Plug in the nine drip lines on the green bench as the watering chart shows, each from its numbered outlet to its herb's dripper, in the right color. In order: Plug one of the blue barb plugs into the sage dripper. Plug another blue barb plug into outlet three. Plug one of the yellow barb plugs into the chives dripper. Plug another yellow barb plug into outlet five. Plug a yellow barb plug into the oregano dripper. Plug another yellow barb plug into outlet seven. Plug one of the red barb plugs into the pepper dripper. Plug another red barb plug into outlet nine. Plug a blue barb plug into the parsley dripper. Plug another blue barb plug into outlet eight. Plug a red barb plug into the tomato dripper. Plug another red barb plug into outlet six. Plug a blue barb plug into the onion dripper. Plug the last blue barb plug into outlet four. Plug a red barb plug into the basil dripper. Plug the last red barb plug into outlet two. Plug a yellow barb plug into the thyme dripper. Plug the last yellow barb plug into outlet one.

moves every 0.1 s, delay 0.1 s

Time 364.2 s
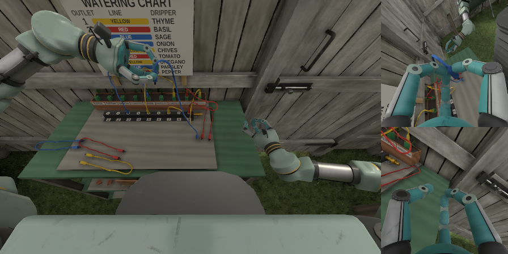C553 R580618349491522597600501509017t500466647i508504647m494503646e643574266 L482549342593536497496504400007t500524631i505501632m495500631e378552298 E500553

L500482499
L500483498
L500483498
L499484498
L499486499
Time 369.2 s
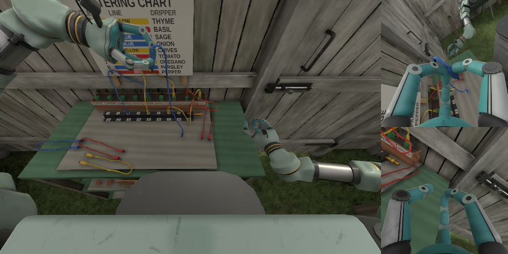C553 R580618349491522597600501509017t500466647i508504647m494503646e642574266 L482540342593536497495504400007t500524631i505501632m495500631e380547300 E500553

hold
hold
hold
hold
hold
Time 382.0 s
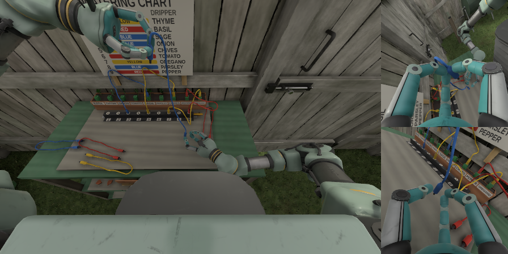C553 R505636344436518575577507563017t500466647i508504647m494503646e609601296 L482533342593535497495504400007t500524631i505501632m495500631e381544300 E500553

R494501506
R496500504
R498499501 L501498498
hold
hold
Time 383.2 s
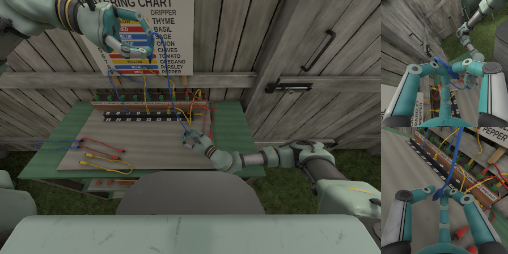C553 R502636347436519575577508564012t500472647i507503648m494502648e605602299 L482533342593535497495504400007t500524631i505501632m495500631e381543300 E500553

Rt500505500
Rt500507498i488495494m511495494
Rt500520490i472485478m527485478
Rt500532481i461478459m538478459
Rt500534477i459477452m541478452
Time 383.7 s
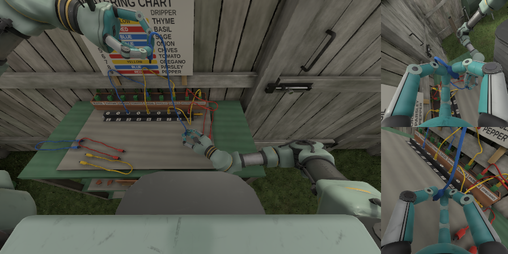C553 R502636347436519575577508564007t500477646i506502647m495502647e605602299 L482533342593535497495504400007t500524631i505501632m495500631e381543300 E500553

Rt500534478i459477452m541478453
Ri459478453
hold
hold
B500504500
B500514500
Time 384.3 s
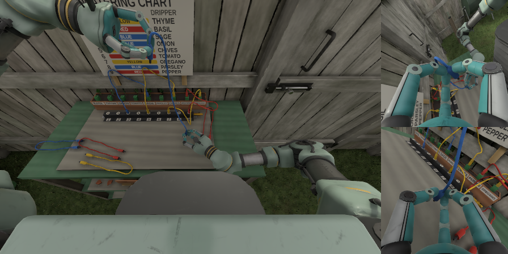C553 R501636347436519575577508564005t500479645i505502647m496502646e605602299 L482533342593535497495504400007t500524631i505501632m495500631e381543300 E500553

B499529500
R496498499500500500500 L494499498500500500500 B499542500
R493498499 B499551500
B499552500
B499547500
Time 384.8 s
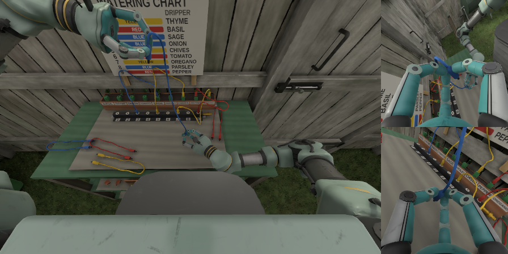C553 R501636347436519575577508564005t500479645i505502647m496502646e607602299 L481533342593536497496504400007t500524631i505501632m495500631e383544300 E500553

B499535500
L511498499 B500520500
hold
hold
hold
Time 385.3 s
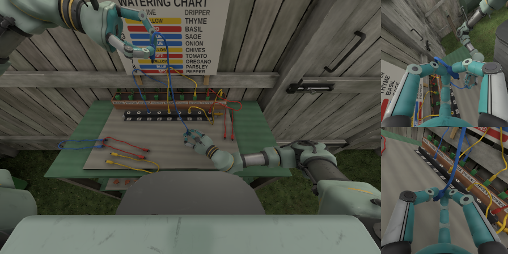C553 R503636347436518575577508563005t500479645i505502647m496502646e608601298 L484533342593536497495504400007t500524631i505501632m495500631e384543301 E500553

hold
hold
hold
hold
hold
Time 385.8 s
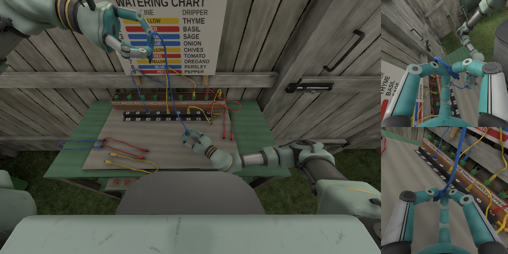C553 R502636347436519575577508564005t500479645i505502647m496502646e606602299 L482533342593536497495504400007t500524631i505501632m495500631e382543300 E500553

hold
hold
hold
hold
hold
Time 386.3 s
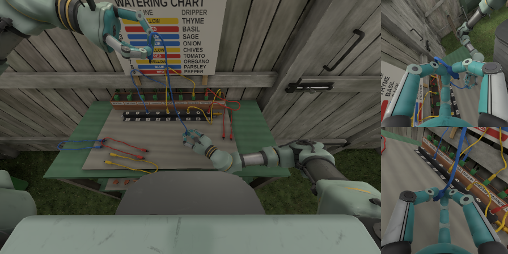C553 R502636347436518575577508564005t500479645i505502647m496502646e605602299 L482533342593536497495504400007t500524631i505501632m495500631e381543300 E500553

R502491503500503499500 L500513503497499500500
R504483509499508498500 L500529508494497499500
R512478519499516497500 L499549516493492495500
R519479529498523495500 L498562523493487489500
R526485537497528493500 L497569530496479484500
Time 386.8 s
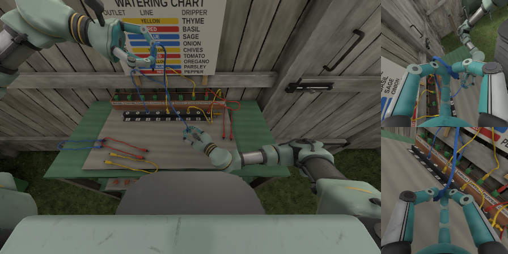C553 R504632351444520580583507556005t500479645i505502647m496502646e604601300 L482542345594534499500498400007t500524631i505501632m495500631e381547300 E500553

R529491542497530492500 L496570535498473481500e487558475
R530498544497531492500 L496565537501467482500e489550475
R529503545497530493500 L496558538503465484500e493537480
R526507545497529493500 L497546534504467488500
R521510544498526494500 L498535530504471492500
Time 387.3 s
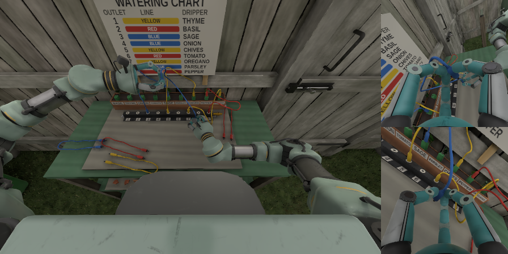C553 R515630368480527594598500521004t500479645i505502647m496502646e597605302 L481567360593513534535493406007t500524631i505501632m495500631e376567292 E500553

R516512541498521495500 L500524523504477495500
R511512538499514497500 L500516518503481497500
R507509534499508498500 L499513518503482499500e510456522
R504507531 L498514522503480501500e515460526
R503505527500502500500 L497518532504474504500
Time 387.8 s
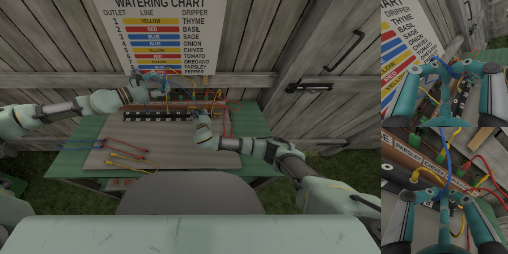C553 R521635383503530595600495498004t500479645i505502647m496502646e586608305 L481577370580505559560493420007t500524631i505501632m495500631e377560294 E500553

R501503524 L497523542504469507500
R501500519 L496521546504471509500
R501498515 L495517544503477508500
L497509531502486506500
L498503517501492503500
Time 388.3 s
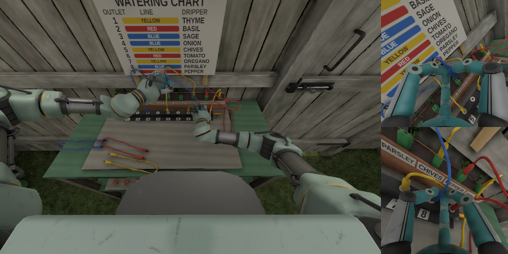C553 R521636392504530595600495497004t500479645i505502647m496502646e583605308 L478584386556506582582502443007t500524631i505501632m495500631e387551306 E500553

L500500506
R500498499
hold
hold
hold
hold
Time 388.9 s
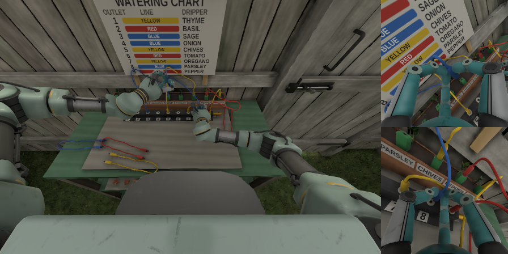C553 R521636392504530595600495497004t500479645i505502647m496502646e583604309 L478585389552507585585504448007t500524631i505501632m495500631e390551309 E500553

hold
L502498499
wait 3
R499502498501500501500
R497505498
R497507499 L501498498
R499507501501500501500
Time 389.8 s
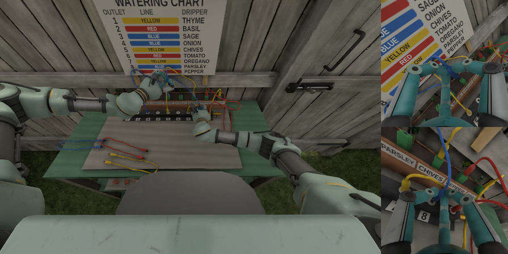C553 R521637392504529595600495497004t500479645i505502647m496502646e582605309 L478584389552507585585504448007t500524631i505501632m495500631e390551309 E500553

R501506501
R501506500
hold
hold
hold
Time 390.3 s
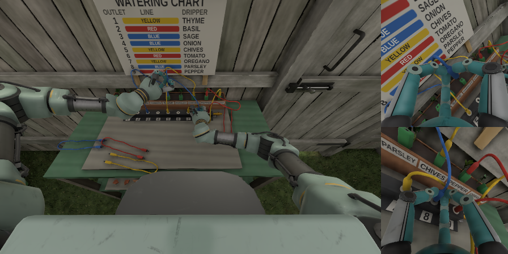C553 R520639393504528596600496497004t500479645i505502647m496502646e581606309 L478584389552507585585504448007t500524631i505501632m495500631e390551310 E500553

hold
R501503499
R502504499
hold
hold
hold
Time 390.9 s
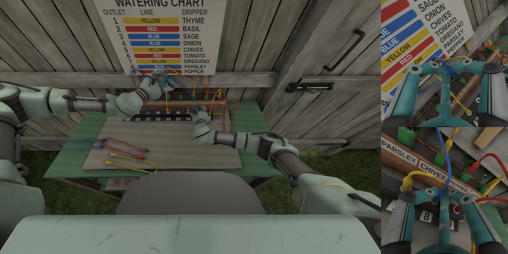C553 R520639393504528596600496497004t500479645i506502647m497502646e581606309 L478584389552507585585504448007t500524631i505501632m495500631e390551310 E500553

R502501499
R502500499
R502499499
hold
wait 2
Rt500498498i486493490m513493490
